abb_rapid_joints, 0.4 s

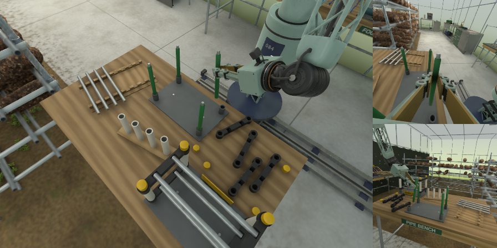R joints -21 47 98 -46 80 -29, 731 11 252, -17 -83 -53, -98 20 -1, 18. Torso joints 150. Camera 1248 312 777, -39 -36 -85, -69 72 1
MoveAbsJ [-21.0,46.6,98.2,-46.5,79.8,-29.2], vmax, fine, tool0;
g_MoveTo 17.5;
Set_torso [150.2];

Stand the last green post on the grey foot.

MoveAbsJ [-26.6,53.5,92.5,-46.7,90.0,-26.0], vmax, fine, tool0;
g_MoveTo 0.0;
